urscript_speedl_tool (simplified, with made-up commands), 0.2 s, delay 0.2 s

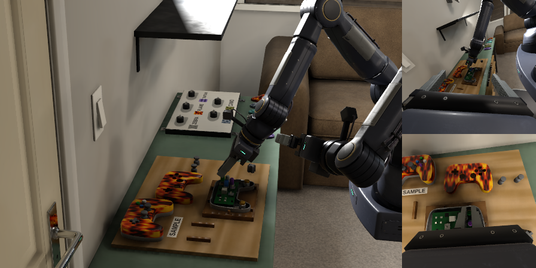R 69 798 1605, -55 83 9, 16 0 99, 10. L 229 568 1265, -30 26 92, 90 40 18, 110. Base. Camera 1700, 0 39 92, 100 -1 0

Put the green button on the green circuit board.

right: speedl(in_tool([-0.008, -0.001, 0.014, 0.00, 0.00, 0.00]), a=5)
right: rq_move(255)
left: speedl(in_tool([0.000, 0.000, 0.000, 0.00, 0.00, 0.00]), a=5)
left: rq_move(0)
set_base([0.000, 0.000, 0.00])
